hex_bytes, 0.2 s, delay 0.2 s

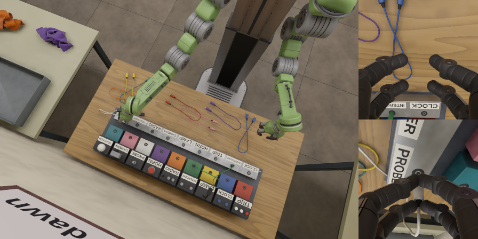R -327 1147 311, -45 89 3, -6 0 -100, 0, tips 18 -4 146, 18 5 146, -18 10 145, -18 -9 145. L 454 1073 200, 0 100 0, 92 0 -40, 24, tips 18 20 147, 18 -20 147, -18 -20 147, -18 20 147. Base. Camera 1237, 0 97 25, 100 0 0

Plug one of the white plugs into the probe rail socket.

82B802854800800800FFF800800800800800800800800800800800800800800800800800800CF0800800800800800800800800800800800800800800800
